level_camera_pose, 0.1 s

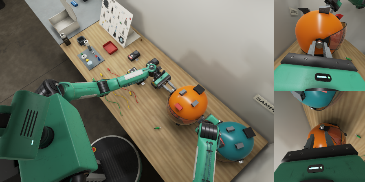R 256 950 281, 22 85 49, -68 49 -55, 38. L 110 1047 525, 62 0 -78, -78 10 -62, 27. Base. Camera 1205, -11 89 45, 99 12 0
R564738320522585549432549445038 L527762381562500422422510438027 B500500500

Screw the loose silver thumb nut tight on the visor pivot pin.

R564737320 L527762381561500421431549447020
